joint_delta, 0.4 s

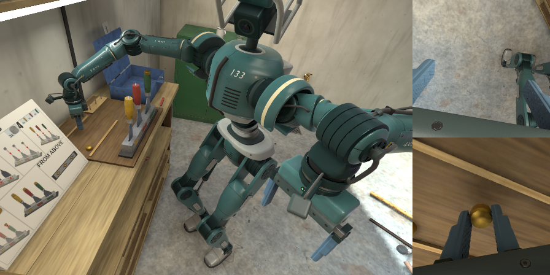R joints 90 48 -120 61 -74 64 15, 541 -417 818, -1 0 -100, -8 -100 0, 26. L joints 26 113 -11 108 115 -99 12, 310 471 1123, 0 0 -100, 0 -100 0, 110. Torso joints 390. Base. Camera 608 551 1481, -50 -61 -61, -83 55 13

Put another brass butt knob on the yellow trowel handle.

R556546501621456527405474 L501500499500500500500500 B500500500
